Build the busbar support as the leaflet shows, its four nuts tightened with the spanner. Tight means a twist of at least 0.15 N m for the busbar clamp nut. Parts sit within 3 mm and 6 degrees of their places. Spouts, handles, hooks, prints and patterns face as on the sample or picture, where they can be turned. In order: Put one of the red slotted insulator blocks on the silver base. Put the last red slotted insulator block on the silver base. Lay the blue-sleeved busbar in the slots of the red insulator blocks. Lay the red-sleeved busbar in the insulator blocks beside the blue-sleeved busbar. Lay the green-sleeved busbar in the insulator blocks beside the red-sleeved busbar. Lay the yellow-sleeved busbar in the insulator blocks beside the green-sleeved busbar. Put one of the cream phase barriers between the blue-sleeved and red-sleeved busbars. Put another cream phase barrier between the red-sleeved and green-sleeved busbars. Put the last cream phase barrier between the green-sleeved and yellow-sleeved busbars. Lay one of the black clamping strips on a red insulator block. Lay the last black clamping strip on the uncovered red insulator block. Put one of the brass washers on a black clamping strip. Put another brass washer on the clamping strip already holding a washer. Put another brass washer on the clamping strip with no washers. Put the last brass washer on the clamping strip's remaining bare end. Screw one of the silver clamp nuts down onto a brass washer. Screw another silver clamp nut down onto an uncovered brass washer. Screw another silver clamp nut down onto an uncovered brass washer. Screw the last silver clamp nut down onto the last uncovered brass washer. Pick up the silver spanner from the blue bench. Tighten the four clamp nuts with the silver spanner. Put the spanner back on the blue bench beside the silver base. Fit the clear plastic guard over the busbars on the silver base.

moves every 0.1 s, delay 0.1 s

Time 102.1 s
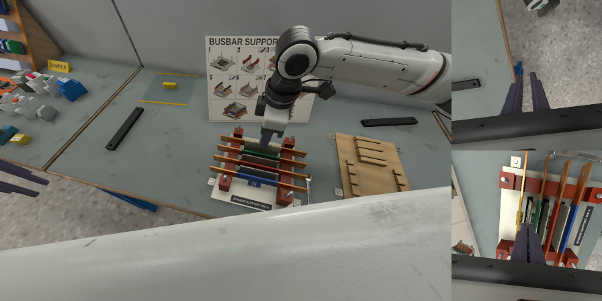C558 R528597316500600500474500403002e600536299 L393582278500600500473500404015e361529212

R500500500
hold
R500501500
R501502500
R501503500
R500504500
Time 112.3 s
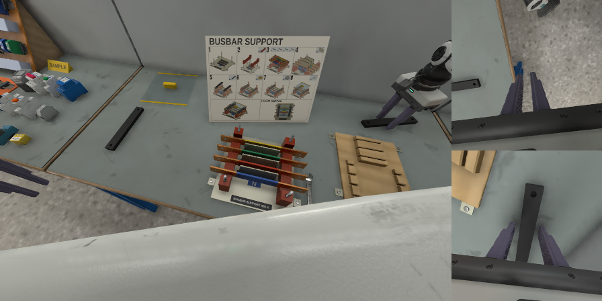C558 R659615354517598502491500600048e616539285 L393582278500600500473500404015e361529212

R500500500500500500460
R500500500500500500460
R500500500500500500460
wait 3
R500500500500500500460
R500500500500500500490
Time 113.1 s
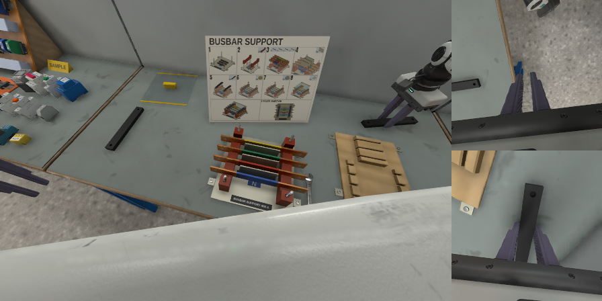C558 R659615354517598502491500600030e616539285 L393582278500600500473500404015e361529212

R500500500500500500490
R500500500500500500490
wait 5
R500492500
R498484499500498500500
R491480495500489500500
R484481490500480500500
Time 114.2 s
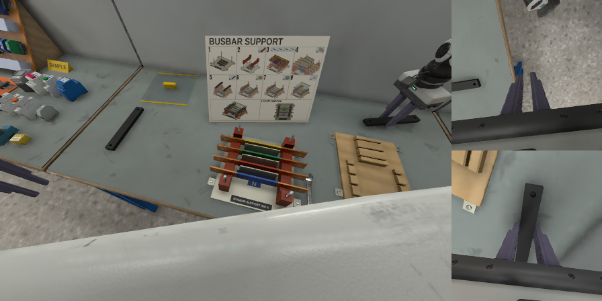C558 R658612353517599502490500600030e617538283 L393582278500600500473500404015e361529212

R479482486500474500500
R472485482500466500500
R465487478499458501500
R461488477499454501500
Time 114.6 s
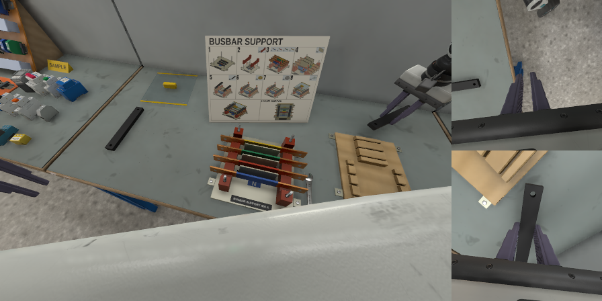C558 R649605348516598509452500588030e628534267 L393582278500600500473500404015e361529212

R459488477500453501500
R458488477500452500500
R458488478499452500500
R458489478499452500500
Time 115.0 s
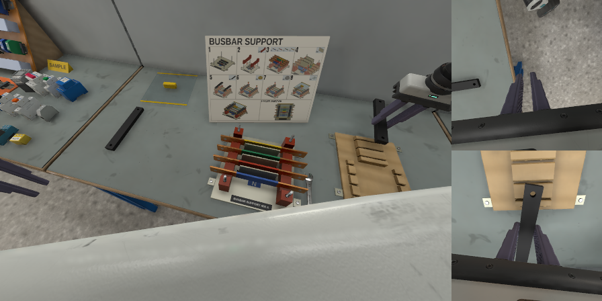C558 R631599338506598517406500534030e634530251 L393582278500600500473500404015e361529212

R457489478500452501500
R456488479500452501500
R456488479500452500500
R456488480500452500500
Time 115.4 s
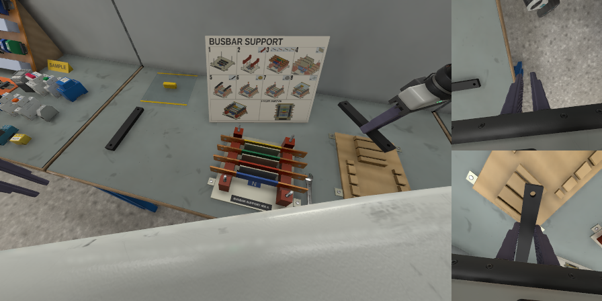C558 R612595328494598516407500462030e635528244 L393582278500600500473500404015e361529212

R457488480500453500500
R456490481500453500500
R456492482500453501500
R457495483499453501500
